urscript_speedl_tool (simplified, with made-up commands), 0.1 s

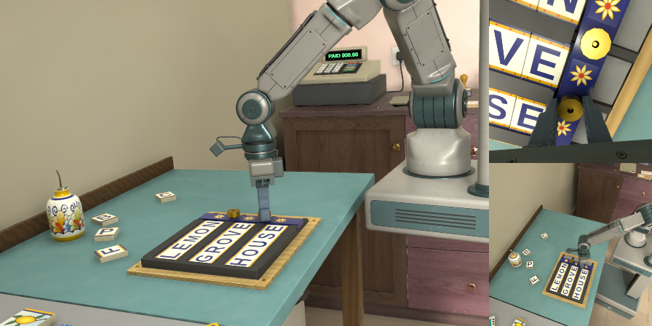R 13 358 1083, 0 100 0, -1 0 100, 26. Base. Camera 398, -2 22 97, 100 8 0

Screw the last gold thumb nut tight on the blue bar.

speedl(in_tool([0.000, 0.000, 0.000, 0.00, 0.00, 0.00]), a=5)
rq_move(169)
set_base([0.000, 0.000, 0.00])
